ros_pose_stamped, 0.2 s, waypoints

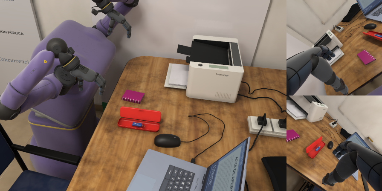R 409 -400 236, 0 0 -100, 100 -1 0, 70, tips 17 -2 105, 26 83 107, 7 83 107. L 413 -1 287, 0 0 -100, -100 0 0, 83, tips 17 11 104, 26 -92 107, 7 -92 107. Camera 761 -1156 844, -15 77 -62, 98 19 0
right_pose: {position: {x: 0.4087, y: -0.4003, z: 0.2356}, orientation: {x: 0.709, y: 0.705, z: -0.002, w: 0.001}}
right_gripper: {position: 0.0696}
right_thumb: {thumb_x: 0.0168, thumb_y: -0.0024, thumb_z: 0.1054}
right_index: {index_x: 0.0263, index_y: 0.0828, index_z: 0.1067}
right_middle: {middle_x: 0.0072, middle_y: 0.0827, middle_z: 0.1067}
left_pose: {position: {x: 0.4133, y: -0.0015, z: 0.2866}, orientation: {x: -0.707, y: 0.707, z: 0.002, w: 0.000}}
left_gripper: {position: 0.0826}
left_thumb: {thumb_x: 0.0168, thumb_y: 0.0108, thumb_z: 0.1042}
left_index: {index_x: 0.0263, index_y: -0.0918, index_z: 0.1066}
left_middle: {middle_x: 0.0072, middle_y: -0.0918, middle_z: 0.1066}

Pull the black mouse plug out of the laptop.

right_pose: {position: {x: 0.4452, y: -0.4084, z: 0.2252}, orientation: {x: 0.715, y: 0.699, z: -0.001, w: 0.006}}
right_gripper: {position: 0.0482}
right_thumb: {thumb_x: 0.0168, thumb_y: 0.0106, thumb_z: 0.1054}
right_index: {index_x: 0.0263, index_y: 0.0718, index_z: 0.1067}
right_middle: {middle_x: 0.0072, middle_y: 0.0718, middle_z: 0.1067}
left_pose: {position: {x: 0.4136, y: -0.0012, z: 0.2868}, orientation: {x: -0.707, y: 0.707, z: 0.001, w: 0.000}}
